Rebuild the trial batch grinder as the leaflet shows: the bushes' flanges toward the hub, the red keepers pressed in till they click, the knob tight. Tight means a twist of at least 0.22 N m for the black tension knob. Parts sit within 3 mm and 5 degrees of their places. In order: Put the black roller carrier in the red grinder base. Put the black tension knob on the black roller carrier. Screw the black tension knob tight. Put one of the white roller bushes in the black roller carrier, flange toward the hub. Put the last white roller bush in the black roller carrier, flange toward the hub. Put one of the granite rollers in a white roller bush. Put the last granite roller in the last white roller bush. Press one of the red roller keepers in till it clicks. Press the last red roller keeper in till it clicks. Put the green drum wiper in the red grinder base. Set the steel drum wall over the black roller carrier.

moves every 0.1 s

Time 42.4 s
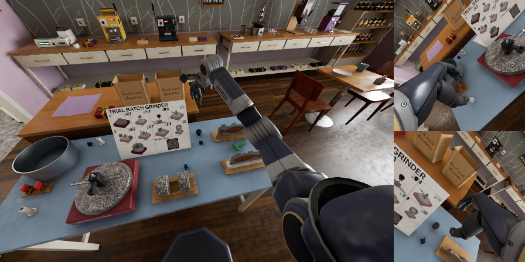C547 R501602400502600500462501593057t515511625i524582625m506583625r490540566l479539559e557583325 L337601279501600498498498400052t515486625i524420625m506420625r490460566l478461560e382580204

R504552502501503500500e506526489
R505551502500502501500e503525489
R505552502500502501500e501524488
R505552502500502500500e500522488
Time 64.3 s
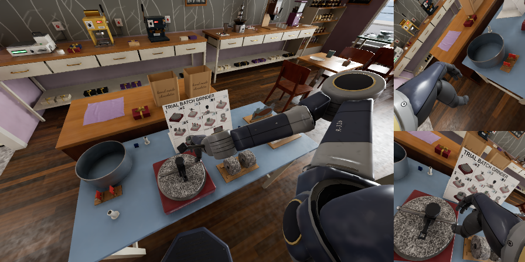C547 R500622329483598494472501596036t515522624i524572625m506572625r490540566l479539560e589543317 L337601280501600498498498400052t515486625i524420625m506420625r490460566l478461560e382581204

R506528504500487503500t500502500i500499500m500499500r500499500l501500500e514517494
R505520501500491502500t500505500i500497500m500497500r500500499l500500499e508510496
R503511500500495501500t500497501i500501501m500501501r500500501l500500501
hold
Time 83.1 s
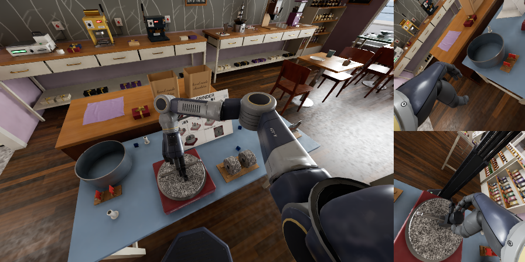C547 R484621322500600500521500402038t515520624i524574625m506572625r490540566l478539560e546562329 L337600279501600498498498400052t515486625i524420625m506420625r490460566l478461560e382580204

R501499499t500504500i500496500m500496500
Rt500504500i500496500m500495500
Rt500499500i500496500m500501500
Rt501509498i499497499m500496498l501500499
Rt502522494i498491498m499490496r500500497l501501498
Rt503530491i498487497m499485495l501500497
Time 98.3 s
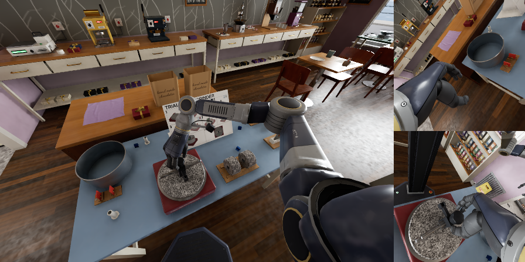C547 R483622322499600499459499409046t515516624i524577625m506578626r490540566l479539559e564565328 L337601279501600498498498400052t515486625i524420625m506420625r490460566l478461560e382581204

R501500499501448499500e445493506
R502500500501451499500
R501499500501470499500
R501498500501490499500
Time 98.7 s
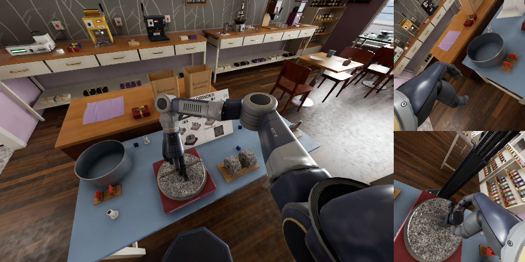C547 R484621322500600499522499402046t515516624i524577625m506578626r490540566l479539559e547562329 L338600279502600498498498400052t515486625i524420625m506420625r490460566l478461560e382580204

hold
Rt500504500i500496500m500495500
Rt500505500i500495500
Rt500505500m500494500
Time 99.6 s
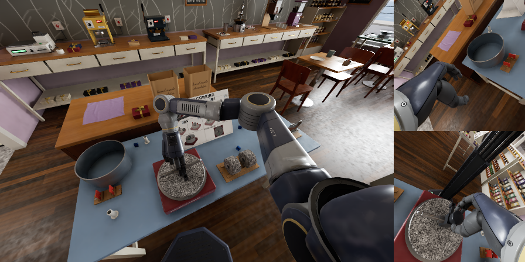C547 R484621322500600500523500403034t515522624i524570625m506570625r490540566l478539559e546562329 L337600279501600498498498400052t515486625i524420625m506420625r490460566l478461560e382580204

Rt503535487i498484495m499482493
Rt503530490i498486496m500484494r500500497l501501497
Rt502522494i499489498m500487496r500500497e500511499
Rr500500497l500500498e501518498
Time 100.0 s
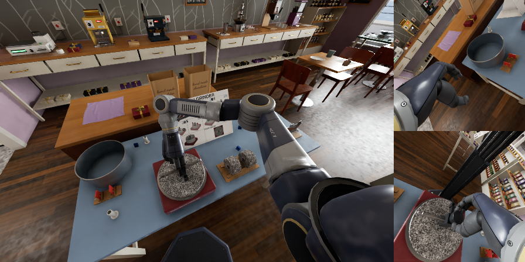C547 R484622322500600500523500403031t516524624i524570625m506570625r490540562l479540555e546564329 L338600279501600498498498400052t515486625i524420625m506420625r490460566l478461560e382580204

R502500499500515501500r500500497l500500498e512510500
R501501499500537500500i498490497r500500497l500500498
R502501499501549500500t502526492i498489497m500487495l500501498
R502500499501551501500t502529490i498487496m500485494r499501498l500501498
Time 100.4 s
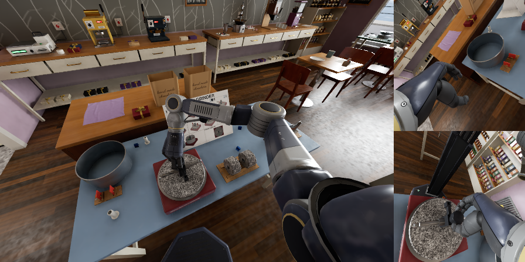C547 R484622322500600500478500402031t515524624i524569625m506570625r491540558l479540553e559570328 L338601279501600498498498400052t515486625i524420625m506420625r490460566l478461560e382581204

R501500500500552501500t503532488i498485495m500483493e550507489
R501501500500552500500t504533488r500501499l500501499
R501501500500551500500r500501499e543496486
R501500500500550501500l500501499
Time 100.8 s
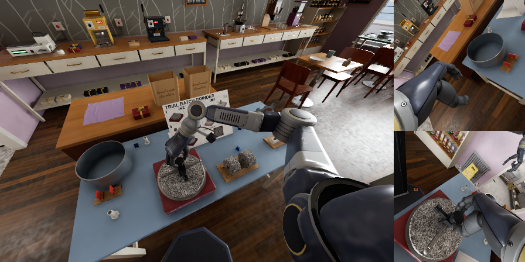C547 R483622322501600500416501446031t515524624i524569625m506570625r490541557l478541551e578571323 L337601280501600498498498400052t515486625i524420625m506420625r490460566l478461560e381581205

R501500500501545501500e527480490
R501500500501538500500r500502499e516473495
R501500500500534500500e505466499
R502501500500533500500
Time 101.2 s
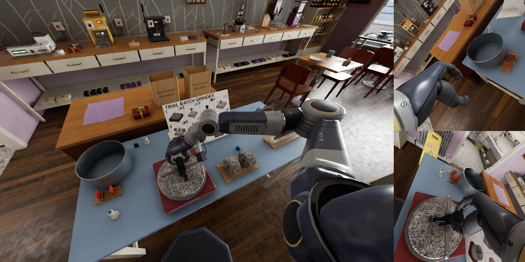C547 R483623322501600500400501504031t516524624i524569625m506570625r490543556l478542551e586560321 L337601280501600498498498400052t515486625i524420625m506420625r490460566l478461560e381581205

R502501500500532500500
R502501500500532500500
R502501500500534500500e486504507
R502501500500539500500
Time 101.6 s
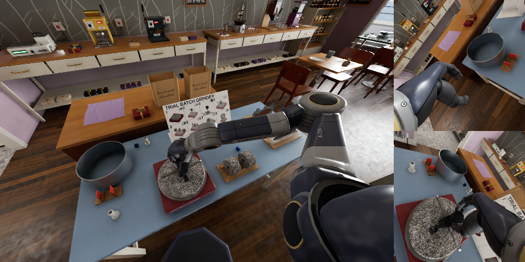C547 R483623322500600500414500550031t516524624i524569625m506570625r490543556l478542551e583557322 L337602280501600498498498400052t515486625i524420625m506420625r490460566l478461560e382581205

R501500500501544500500
R501500500501548500500e452515516
R501500500500551500500
R502500501500552499500e441513510
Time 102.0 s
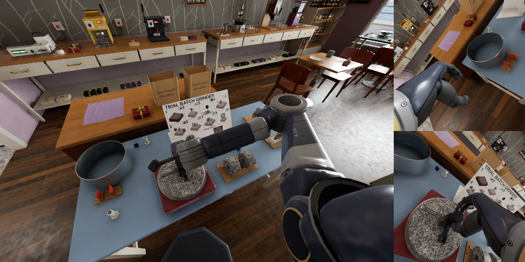C547 R483622322499600500467500594031t516524624i524569625m506569625r490543556l478542551e564563328 L337601280501600498498498400052t515486625i524420625m506420625r490460566l478461560e381581205

R502501500500552499500e440500505
R502501500500552499500e442480501
R502500500500550498500e449469497 Le499499501
R502500500500533498500e468478496
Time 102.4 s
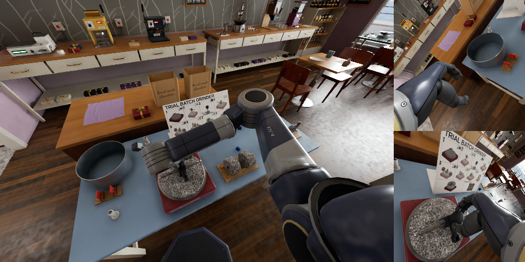C547 R483623322500600500542500591031t515524624i524569625m506569625r490543556l478542551e541557329 L337601280501600498498498400052t515486625i524420625m506420625r490460566l478461560e382581205

R502500499500513499500
hold
hold
Rt503527491i498488497m500487495
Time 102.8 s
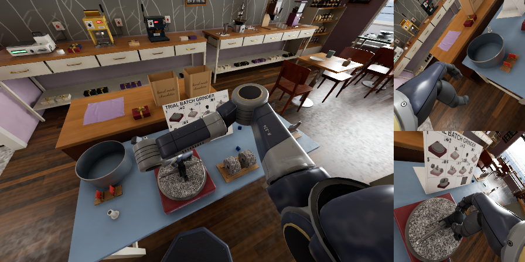C547 R483622322500600500552500585031t515524624i524569625m506569625r490543556l478542551e538555328 L338601280501600498498498400052t515486625i524420625m506420625r490460566l478461560e382581204

Rt501511498i499495499m500495499
Rt500499500i500501500m500501500
Rt500498500i500502500m500502500
Rt500497500i500503500m500503500
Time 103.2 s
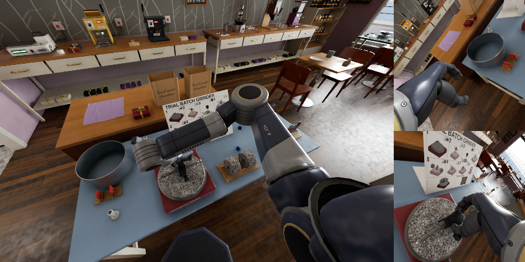C547 R484622322501600500552500585036t515521624i524571625m506572625r490543556l478542551e538555328 L338601280501600498498498400052t515486625i524420625m506420625r490460566l478461560e382581204

R502500499t500497500i500504500m500504500
Rt500494500i500506500m500505500r500499502l500499501
Rt500496500i500504500r500498506l501498505
Rr500498504l500498504
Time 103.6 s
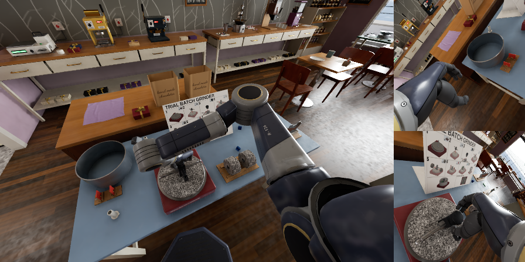C547 R484622322501600500552500585046t515516624i524577625m506577625r490541560l478540554e538555328 L338601280501600498498498400052t515486625i524420625m506420625r490460566l478461560e382581204

Rr500497504l500500504
R501499499500497500500r500498504l500499504e501494500
R501499500500480500500i499500501l501499504e509477499
R501500500500460501500e524472499
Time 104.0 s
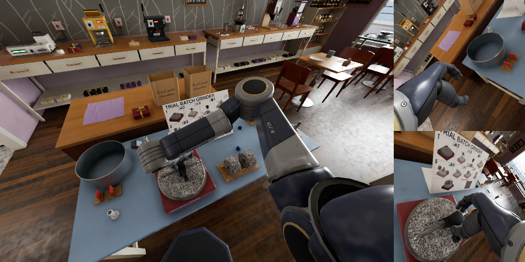C547 R484622322501600500533500595047t515516624i524577625m506577625r490539564l479539559e540550327 L338601279502600498498498400052t515486625i524420625m506420625r490460566l478461560e382581204

R502500499500451501500t500501500r500501502e541485501
R503499499500449500500l500500501
R502499499500448500500e556490495
R501499499500448501500e555488489
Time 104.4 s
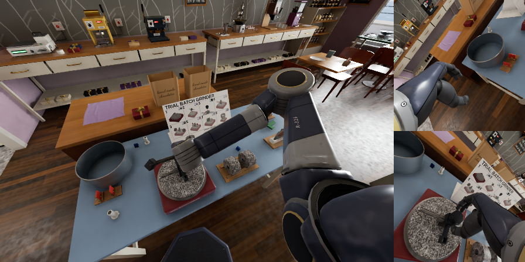C547 R483623322501600500456501590046t515516624i523577626m506577625r490540566l479539560e560544327 L337601279501600498498498400052t515486625i524420625m506420625r490460566l478461560e382581204

R501499499500450501500
R501500499500453500500e539483485
R501499499499460501500
R501498500499469501500e514490491
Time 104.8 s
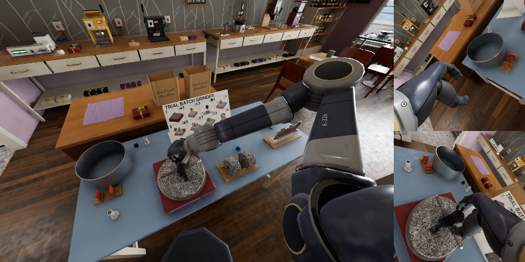C547 R484623321501600500410501545046t515516624i523577626m506577625r490540566l479539560e576537321 L337601280501600498498498400052t515486625i524420625m506420625r490460566l478461560e381581204

R500499500500475501500
R501500500500477501500e507502498
R501499501500476501500
R501499501500474501500
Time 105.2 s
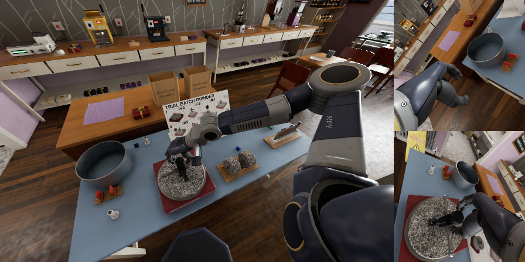C547 R484623322501600501400501510046t515516624i523577626m506577625r490540566l479539560e580539320 L337601280501600498498498400052t515486625i524420625m506420625r490460566l478461560e382581204

R501500499500473500500
R501499498500473500500
R501499499500469500500e496536506
R501500499500460500500
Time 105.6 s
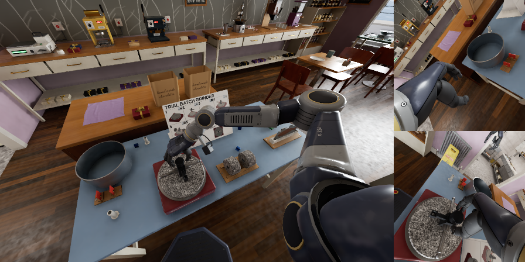C547 R483623322500600500407501464046t515516624i523577626m506577625r490540566l479539560e582555322 L337601279501600498498498400052t515486625i524420625m506420625r490460566l478461560e381581204

R501500499500452500500e472529512
R501500499500449500500e460515514
R501500499500448500500
R501499499500448500500e448503511
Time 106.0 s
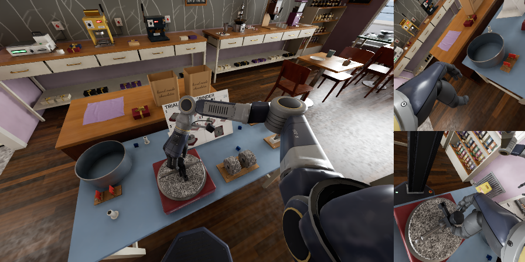C547 R484622321499600500458499409046t515516624i523577626m506577625r490540566l479539560e568564327 L337601279501600498498498400052t515486625i524420625m506420625r490460566l478461560e382581204

R501499500500448500500
R501500500501448499500e445493504
R501500499501456499500
R501499500501476499500
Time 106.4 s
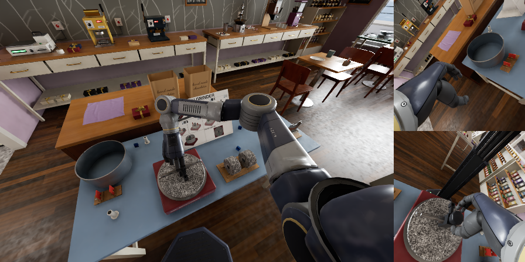C547 R484622321500600499525499403046t515516624i523577626m506577625r490540566l479539560e547562329 L338601279501600498498498400052t515486625i524420625m506420625r490460566l478461560e382580204

hold
hold
R502500500501500500500t500505500i500494500m500495500
hold
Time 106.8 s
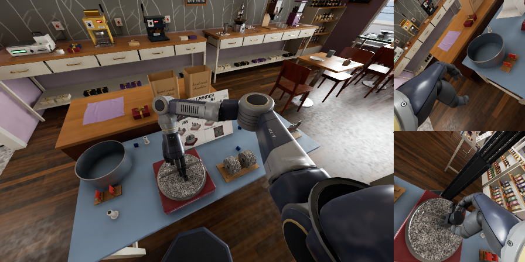C547 R484622322500600499527499404040t515519624i523574626m506574625r490540566l479539560e545562329 L337600279501600498498498400052t515486625i524420625m506420625r490460566l478461560e381580204

Ri500493500m500495500
Rt500504500i500494500m500495500
Ri500498499m500495500
Ri500496499m500498499
Rt501516496i499489497m500493497r500500498l500500498
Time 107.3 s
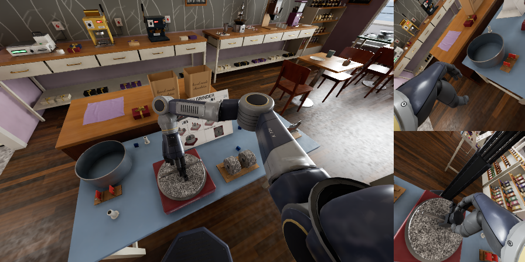C547 R484622322500600500527500404034t515521624i524570626m506571625r490540566l479539560e545562329 L337600279501600498498498400052t515486625i524420625m506420625r490460566l478461560e382580204

Rt502525492i498485496m500489495r500500497l501500497
Rt502524493
Rt502524493i498484496m500488496r500500497l501501497e500508499
Rr500500497e500514499
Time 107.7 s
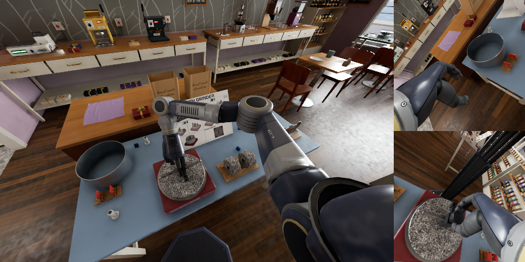C547 R484623322500600500527500404031t515523624i524569626m506570625r490540562l479540556e545565329 L337602279501600498498498400052t515486625i524420625m506420625r490460566l478461560e382581204

R502500499500504500500l500500498
R501500499501522500500i498485496r500500497l500500498
R501500499501541500500t503527491i498484495m499486495l500500498e538506499
R502500500500550501500t504531490i497482495m499485495r500501497l500501498
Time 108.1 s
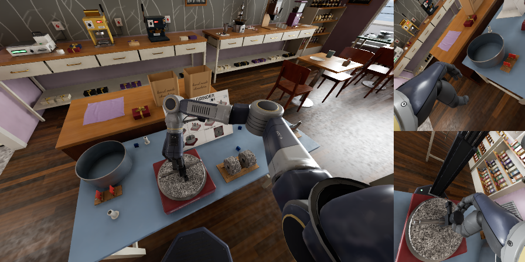C547 R484622322500600500485500401031t514523624i525568626m506570625r491540558l479540553e554568329 L338601280501600498498498400052t515486625i524420625m506420625r490460566l478461560e382581204

R502500500500551501500t505534488i497480494m499483494l500501498
R501500500500552500500
R501500500500552500500r499501499l500501499
R502500500501552501500l500501499e544496485
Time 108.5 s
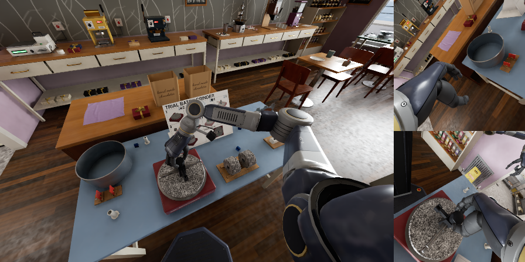C547 R483622322501600500420500441031t515523624i525568626m506569625r490541557l478541551e575572324 L337601280501600498498498400052t515486625i524420625m506420625r490460566l478461560e382581204

R502500500501550501500
R502500500500543501500r500502499e524479491
R502500500500536500500
R502500500501533500500e505470499
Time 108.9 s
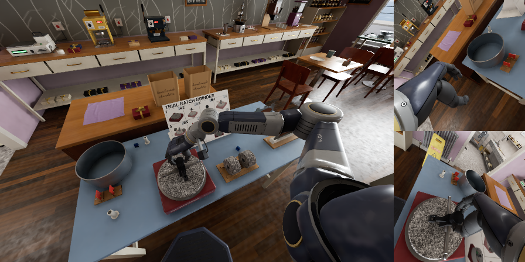C547 R483622322500600500400500499031t515523624i525568626m506569625r490543556l478542551e586564320 L337601280501600498498498400052t515486625i524420625m506420625r490460566l478461560e381581205

R502501500501533500500e498468501
R502501499500532500500t504531489i497482494m499486494
R502501499500532500500t504534487i496480494m499484494
R502501499500535499500
